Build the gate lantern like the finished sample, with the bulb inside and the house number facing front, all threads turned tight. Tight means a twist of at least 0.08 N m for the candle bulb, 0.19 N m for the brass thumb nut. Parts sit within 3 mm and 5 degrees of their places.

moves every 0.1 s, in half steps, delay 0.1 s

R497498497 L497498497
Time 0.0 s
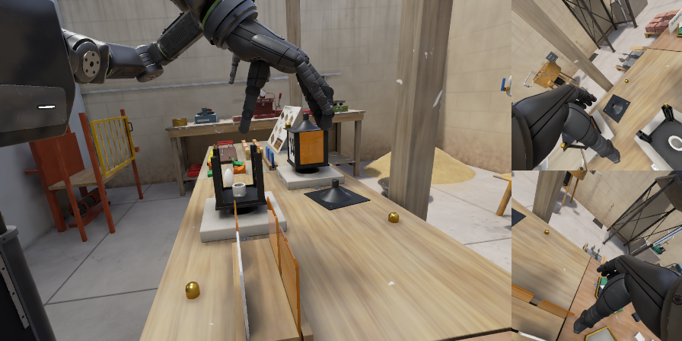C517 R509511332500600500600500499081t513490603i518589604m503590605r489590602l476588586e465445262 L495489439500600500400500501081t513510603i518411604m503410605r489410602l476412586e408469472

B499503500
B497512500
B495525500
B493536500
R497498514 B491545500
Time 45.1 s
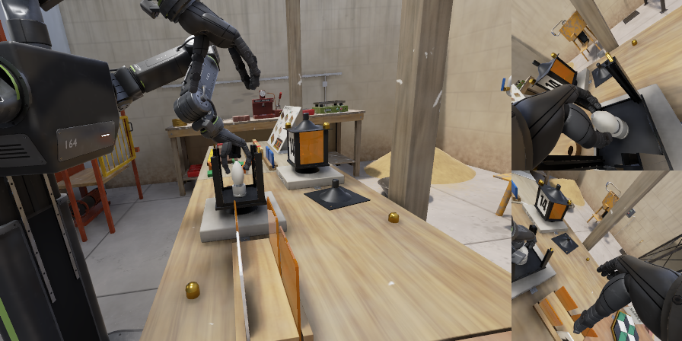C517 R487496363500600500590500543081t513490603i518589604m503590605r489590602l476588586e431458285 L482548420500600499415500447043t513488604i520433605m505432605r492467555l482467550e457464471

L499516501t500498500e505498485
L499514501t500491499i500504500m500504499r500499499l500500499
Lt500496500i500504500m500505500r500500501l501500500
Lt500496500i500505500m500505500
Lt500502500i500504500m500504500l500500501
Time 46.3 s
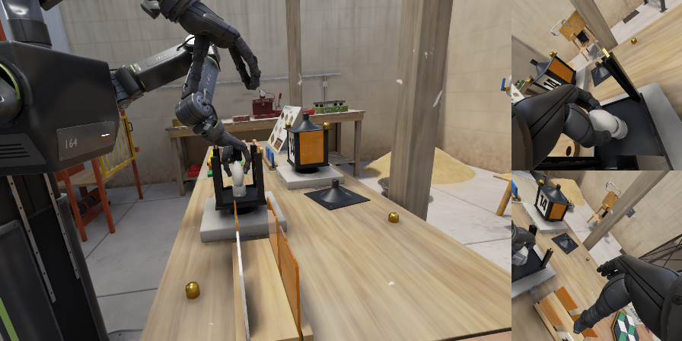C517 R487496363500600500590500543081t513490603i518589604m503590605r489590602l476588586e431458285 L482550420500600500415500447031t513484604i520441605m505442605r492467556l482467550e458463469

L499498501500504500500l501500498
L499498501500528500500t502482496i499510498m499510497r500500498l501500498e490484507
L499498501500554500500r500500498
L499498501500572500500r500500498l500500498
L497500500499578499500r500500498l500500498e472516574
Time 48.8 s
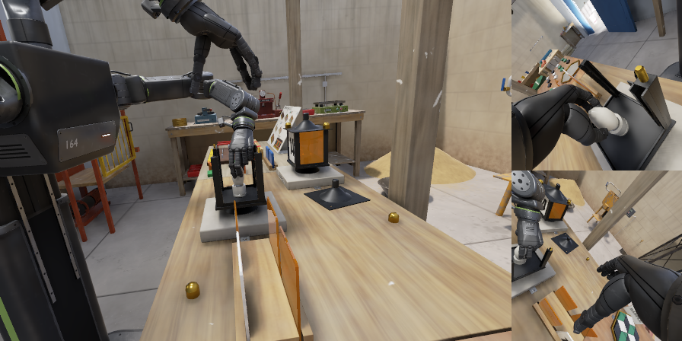C517 R487496362500600500590500543081t513490603i518589604m503590605r489590602l476588586e431458285 L484551420501600501515499599025t511479604i521439606m505444605r492464547l482465543e445486500

L496498504
L499500501500500500500t505486497i497514496
hold
hold
hold
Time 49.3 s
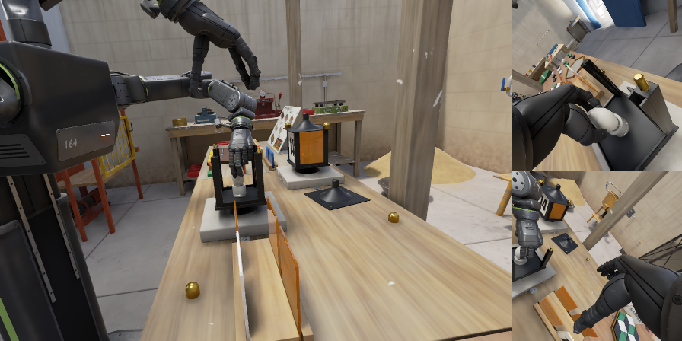C517 R487496363500600500590500543081t513490603i518589604m503590605r489590602l476588586e431458285 L483551420502600500507500600025t509479604i521440605m505444605r492464547l482465543e444486500

L499500501500500500500t506486496
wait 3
Lt506486497
L497498503t503493499i498506499m500503499
L496496504501498504500t499500500i500499500m500499500
L494496506t500501500
Lt500502500i500499500m500499500
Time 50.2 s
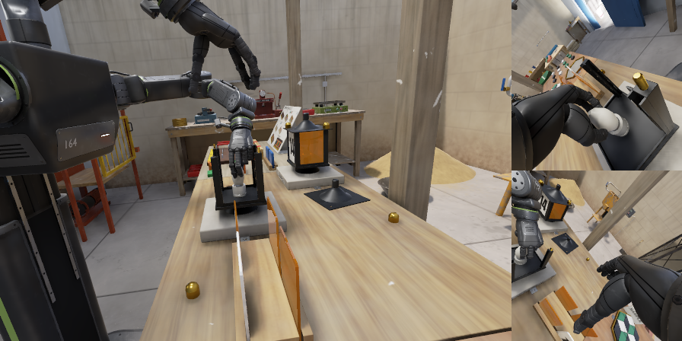C517 R487496363500600500590500543081t513490603i518589604m503590605r489590602l476588586e431458285 L484551420503600500507500600027t509480604i521439606m505443605r492464547l482465543e444486500

Lt501503500i500499500m500499500
Lt500504500i500498500m500498500
Lt501505500i499496499m500493499r500502502l500502502
Lt502504500m501492499r500501505l500501504
Lt502503501i499499500m501493499r500501504
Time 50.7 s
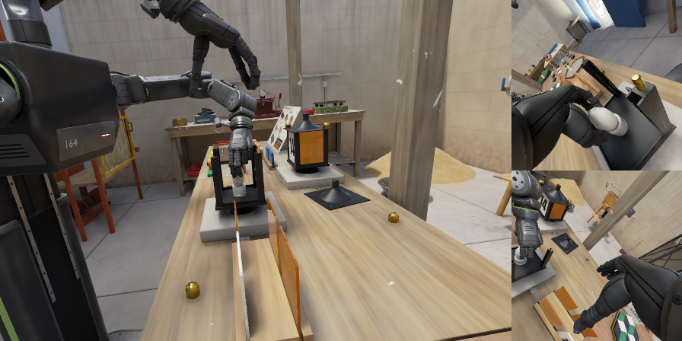C517 R487496363500600500590500543081t513490603i518589604m503590605r489590602l476588586e431458285 L483550420502600500507500600034t510483604i521435606m504439606r492464547l482465543e444486500

Lt502502501m501498500l500500502
Lr500500502l500500501
Lm500502501l500500501
L496498501
L491498503500500503500m500501500r500500502l500500501
L491498503501488504500l500500501
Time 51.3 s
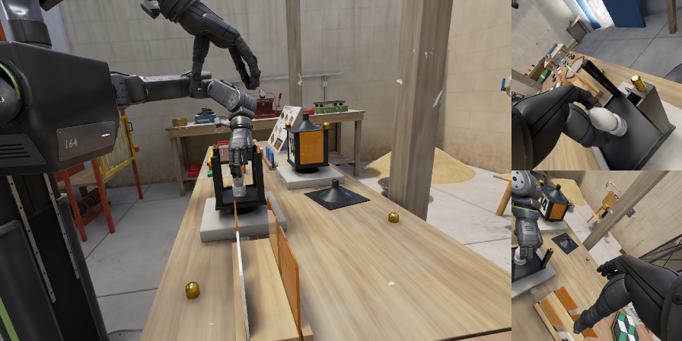C517 R487496363500600500590500543081t513490603i518589604m503590605r489590602l476588586e431458285 L483550420501600500507500600042t512488605i520434605m505434605r492466552l482467547e444486500

L493498501500466503500r500500502
L497500500501440501500r500500502l501501502
L499500501501420501500
L497498500500414500500l501500501
L496496499499422499500l500500501e489484508
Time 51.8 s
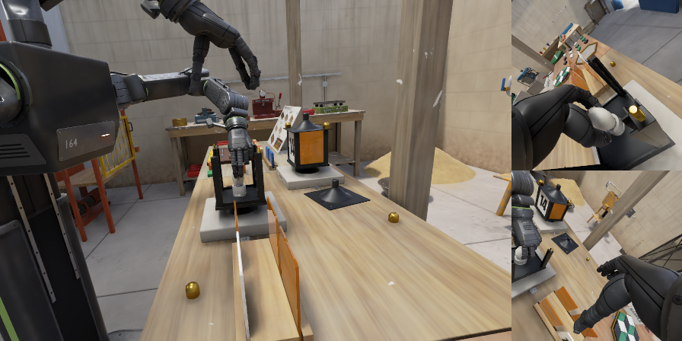C517 R487496363500600500590500543081t513490603i518589604m503590605r489590602l476588586e431458285 L482551421499600501482499598041t512488605i520434605m506434605r492466555l482467549e441482503

L497496497499440499500
L499498499499464499500
L500498500
hold
hold
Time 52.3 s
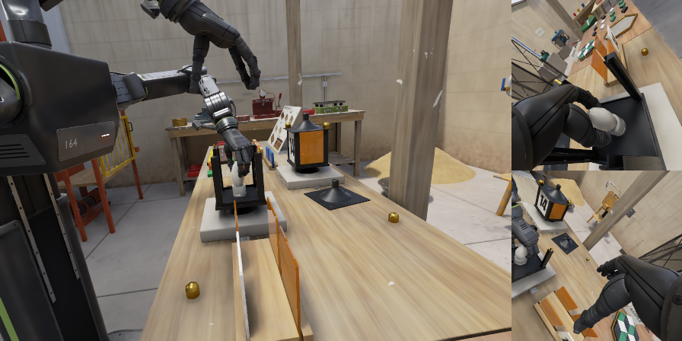C517 R487496363500600500590500543081t513490603i518589604m503590605r489590602l476588586e431458285 L482550421499600500439499579042t512488605i520434606m506434605r492466556l482467550e440481504

hold
L499498496t501497500i499502500m500501500
L502500493t501491499i499504499m500504499r500500499l500500499
L502500493500500497500t500495500i500505500m500505500r500501500l501500500
Lt500496500i500505500
Lt500502500i500504500m500504500
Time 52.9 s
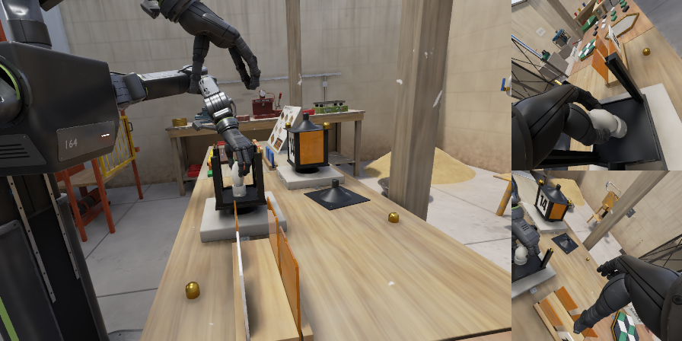C517 R487496363500600500590500543081t513490603i518589604m503590605r489590602l476588586e431458285 L483550420500600500439500579033t513483604i520438605m505438605r492466555l482467550e441481503

Li500505500m500504500
Li500501500m500504500
Lm500504500
Lt500492499i500504499m500502499r500499499
Lt501485497i499507498m500505498r500500498l500500498
Lt501484497i499508498r500500497
Li499508498m499507498
Lr500500497l501500498
hold
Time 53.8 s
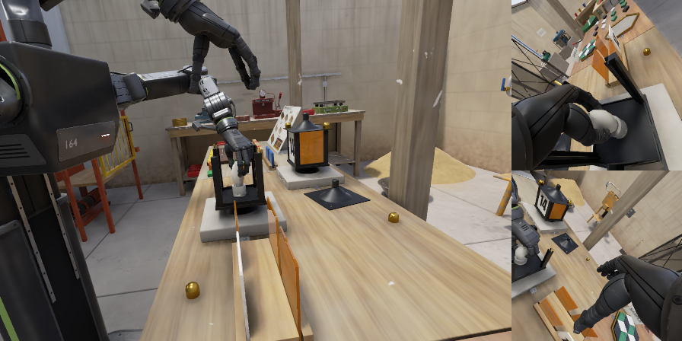C517 R487496363500600500590500543081t513490603i518589604m503590605r489590602l476588586e431458285 L483550420500600500439500579028t513482604i520441605m505442605r492467553l483467548e441481503

Lr500500498l501500498
Lr500500498l500500498
hold
L497500500500502500500r500500498l500500498
L497500500500508500500
L497500500500512500500
L497500500500516500500
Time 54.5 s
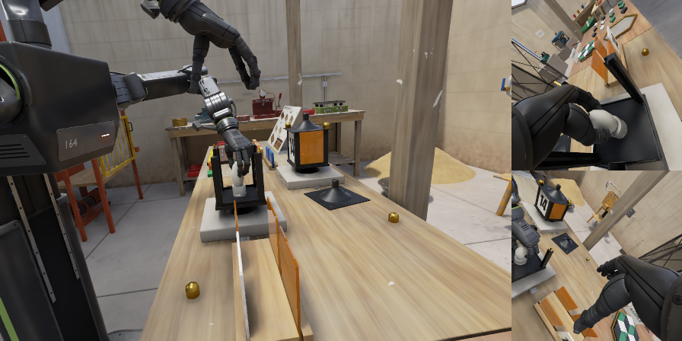C517 R487496363500600500590500543081t513490603i518589604m503590605r489590602l476588586e431458285 L483550420500600500441500581028t513482604i520441605m505442605r492467549l483467544e441481503

L497500500500518500500t501485497i499509498r499499499l500499499
L497500500500518500500
L496498499500516500500t499483496i499510498m501508498
L496498499500514500500t499481495i499511498m501508497r500499499l500499500
L496500499500510500500t498480494i498512497
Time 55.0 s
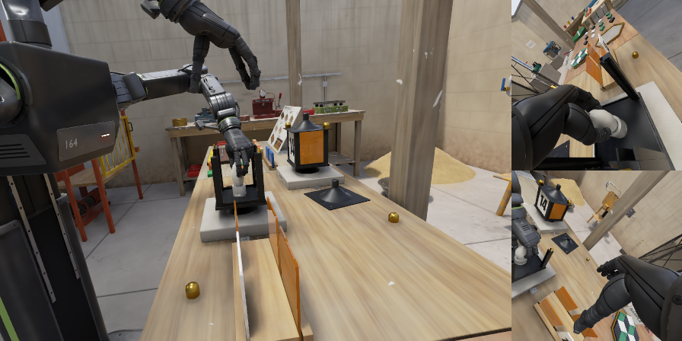C517 R487496363500600500590500543081t513490603i518589604m503590605r489590602l476588586e431458285 L483550420500600500451500587028t515482604i520441605m504442605r491466548l482466543e441480503

L497498500500500500500m501509496r500499499
Lm501509497r500499499l500499499
hold
Lt496481495r500499499
hold
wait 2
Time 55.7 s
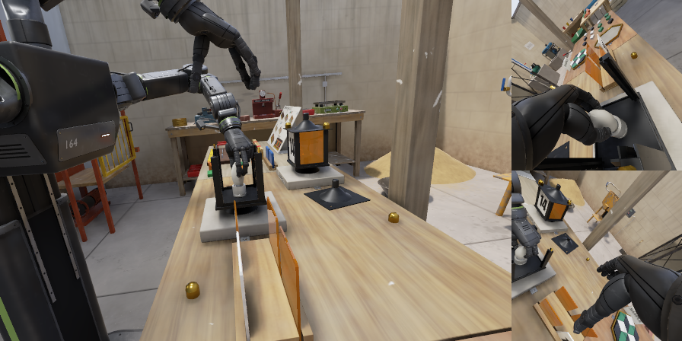C517 R487496363500600500590500543081t513490603i518589604m503590605r489590602l476588586e431458285 L483550420500600500452500588027t515482604i520441605m505442605r492464547l482465542e441480503

Ri501500500r500487501l500496502
Ri502500500m501500500r500463494l502476506
Rm502500500r502447471l505451493 Lt495480494i499511497
Rr502458456l506450469
Rr502482463l504470462
Rr501496482l501493471
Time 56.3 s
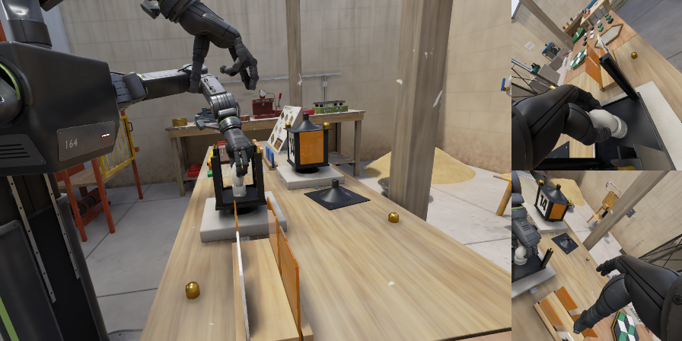C517 R487496363500600500590500543081t513490603i520589604m505590605r491537577l481540580e431458285 L483550420500600500452500588027t514481604i520441605m505442605r492464547l482465542e441480503

Rr500500496l500500488
Rr500500496l501500496 Lt495483495i499510497m500508497
Rr500500496l500500498 Lt498493499i499504499m500503499
Rr500500497l500500499 Lt500501500i500499500m500499500
Lt500501500i500499500
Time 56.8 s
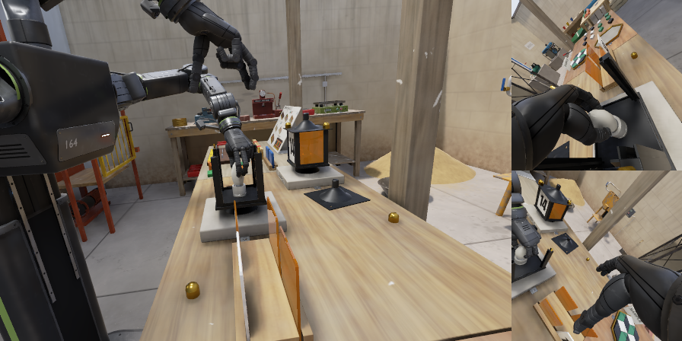C517 R487496363500600500590500543081t513489603i520589604m505590605r492534557l482532551e431458285 L483550420500600500452500588028t514482604i520441605m505442605r492464546l482465542e441480503

Lt500502500i500498500m500498500
Lt500502500i500498500m500498500
Lt499504500i500496500m500495500
Lt499505500i500495500m501493500r500501503l500501501
Lt498503500m501495500r500503504l500502504
Lr500501506l500501503
Lr500501503l501501505
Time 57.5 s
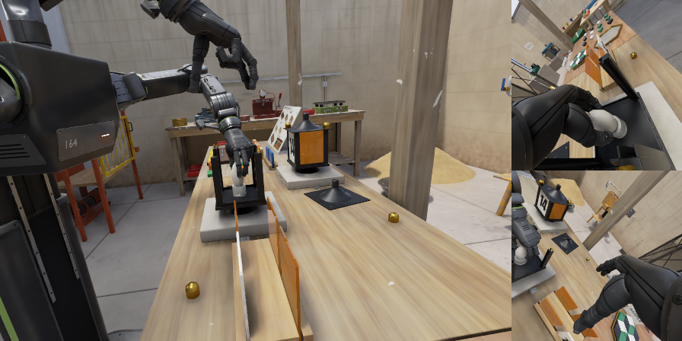C517 R487496363500600500590500543081t513489603i520589604m505590605r492534556l482532550e431458285 L483550420500600500452500588041t514488605i520434605m505434605r492466549l482466544e441480503

Lr500500502
R497500500t500502500i500496501m500498500 Lr500500502l501501503
R497516500501504499500t500507501i500490501m500493500 L497496500
R497538497501508496500t500512501i500486501m500488500 Lt500501500i500499500m500498500r500500502l500500502
R497570494502516493500t500515501i500488500m500488500 L499482499t500503500i500497500m500497500r500500502
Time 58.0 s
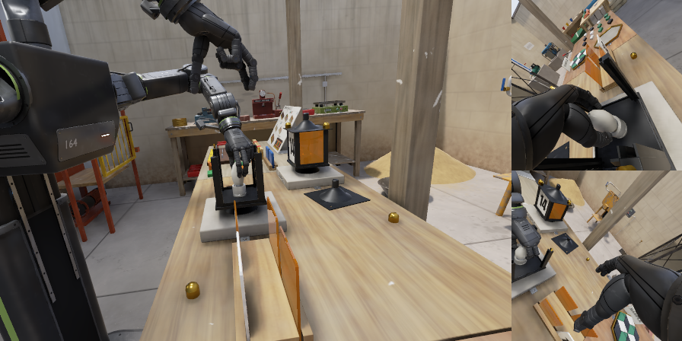C517 R487497363501600500591499542081t513492604i520584605m505587605r492534556l482532550e431458285 L482550420500600500452500588042t513488605i520433605m505434605r492466553l482467549e441480503

R496596493502522490500t500513500i500489500m500488500 L499462499l500500501
R493616493503524489500t500512500i500489500m500488500e518538496 L499430499
R493624493504526487500t500513500i500488500m500488500e524544499 L497402500
R493624493506526489500t500513500i500488500m500488500e531552503 L497384506500498500500
R494620494504524490500t500511500i500494500m500488500e537558509 L497378514500494500500
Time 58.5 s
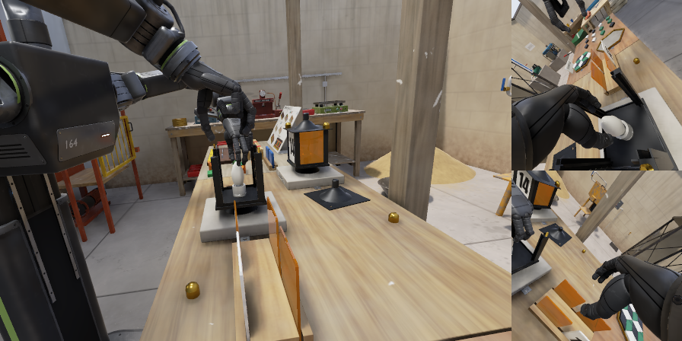C517 R487518362508600501596492527042t513512605i520565606m505568605r492534556l482532550e434466284 L483539420500600500452500588048t513491605i520431605m505431605r492466555l482467550e438476504

R496608496503518492500t500503500i500494500m500495500e535558511 L502394540500482500500
R496596499502512493500t500503500m500495500e532554513 L507420571500470500500
R497578500t500502499i500497499m500498499e524544510 L510446594500462500500
R497560500t501515496i499492498m500492497r500500498l500501498 L509466605500458500500
R497538500t500501500i500499500m500499500r500500499l500501500 L509476608500456500500
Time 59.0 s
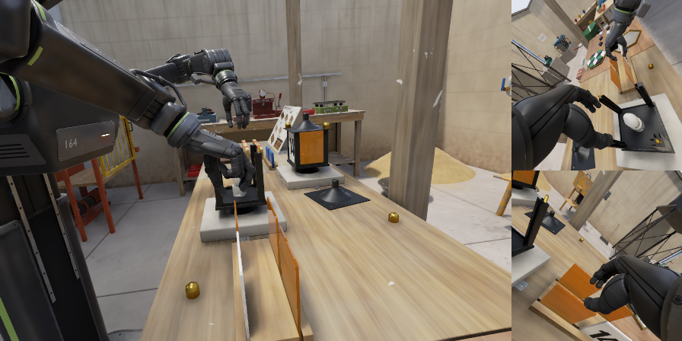C517 R487541361513599502598487515023t513521605i520556606m505558605r492534556l482532550e441478286 L484519428501600500442500581048t513491605i520431605m505431605r492466555l482467550e427471510

R499518499t501511498i500495499m500495499r500500499l500500499 L512478608500456500500
Rt499494502i501504501m500503502r500500501l500500501 L511478606501456501500
R499500499m500502501 L511480603501458501500e447518523
L508484586501464501500e460514516
L506488564503474500500
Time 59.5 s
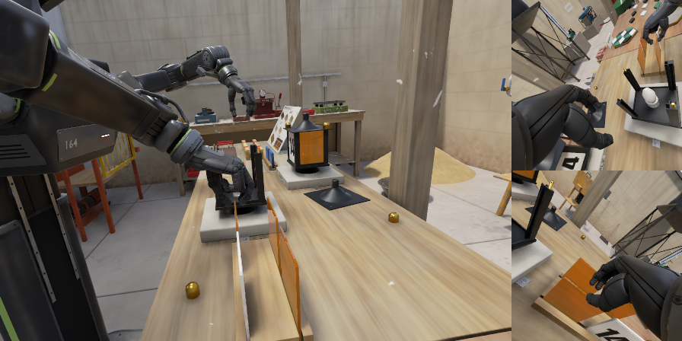C517 R487547361514599502598486514016t513526604i520554605m505555605r492534555l482533550e442481286 L487513454500600499416500555048t513491605i520431605m505431605r492466555l482467550e413477518

L505492537503484500500
L501496516
hold
hold
R497510500
